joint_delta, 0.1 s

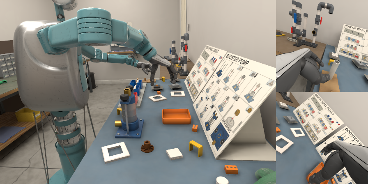R joints 111 61 -110 120 55 -62 69, 517 -262 153, 0 0 -100, 100 0 0, 85, tips 15 -3 124, 21 97 125, 4 96 125. L joints 47 51 -41 61 120 -39 -4, 625 345 63, 15 -80 -58, -98 -19 0, 18, tips 15 -24 124, 15 -70 125, 6 -44 74. Torso joints 276. Base. Camera 241 -1037 382, 19 93 -31, 97 -22 -7

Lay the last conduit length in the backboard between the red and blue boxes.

R500500500499500500500501t500500500i500500500m500500500 L497494499500497509501500t500500500i500500500m500500500 B500500500
